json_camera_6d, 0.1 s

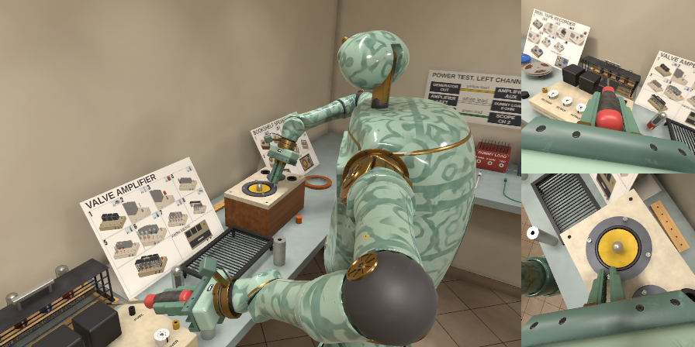R 49 25 1364, -34 94 8, -65 -29 70, 8. L -181 244 709, -92 17 36, 27 -39 88, 29. Base. Camera 735, 0 -92 -40
{"right": {"position": [0.049, 0.025, 1.364], "rotation": [-0.682, -0.183, -0.708, -0.649, -0.294, 0.701], "gripper": 0.008}, "left": {"position": [-0.181, 0.244, 0.709], "rotation": [-0.287, -0.904, -0.316, 0.273, -0.394, 0.878], "gripper": 0.029}, "base": [0.000, 0.000, 0.000]}

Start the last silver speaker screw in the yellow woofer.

{"right": {"position": [0.050, 0.026, 1.365], "rotation": [-0.682, -0.183, -0.708, -0.649, -0.294, 0.701], "gripper": 0.005}, "left": {"position": [-0.181, 0.243, 0.709], "rotation": [-0.285, -0.905, -0.317, 0.273, -0.393, 0.878], "gripper": 0.000}, "base": [0.000, 0.000, 0.000]}
